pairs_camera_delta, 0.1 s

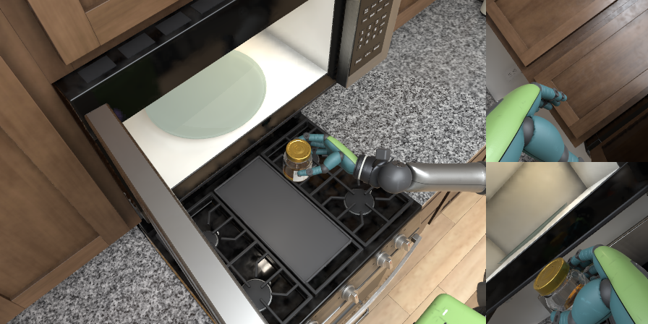R 133 -8 1019, -95 28 11, -20 -86 46, 61, tips 13 11 124, 21 86 126, 4 88 125, -13 86 122, -28 88 110. L -149 378 711, -1 -92 40, 100 2 6, 96, tips 15 12 123, 21 -106 124, 4 -106 125, -13 -107 122, -28 -104 102. Camera 1328, -9 -55 -83

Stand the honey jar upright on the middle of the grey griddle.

R: position x=+5 y=+24 z=+47 rotation rx=-0.2 ry=-1.4 rz=-2.1 grip=-15 thumb thumb_x=+5 thumb_y=+37 thumb_z=-9 index index_x=-1 index_y=-21 index_z=-2 middle middle_x=+0 middle_y=-12 middle_z=-2 ring ring_x=+1 ring_y=-7 ring_z=+0 little little_x=+0 little_y=+1 little_z=+0 | L: position x=+0 y=+0 z=+0
